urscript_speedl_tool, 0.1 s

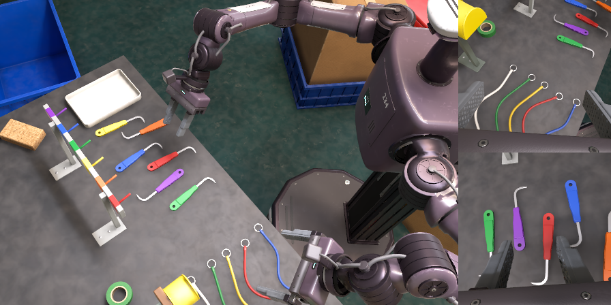R -83 931 604, -37 80 -47, -67 12 74, 48. L 147 789 207, -60 73 32, 44 -4 90, 110. Camera 1088, 6 87 49, 100 -7 0

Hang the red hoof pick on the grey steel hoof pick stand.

speedl(in_tool([0.002, 0.022, 0.159, -0.46, -0.57, 0.14]), a=5) # right
rq_move(145) # right
speedl(in_tool([0.000, 0.000, 0.000, 0.00, 0.00, 0.00]), a=5) # left
rq_move(0) # left
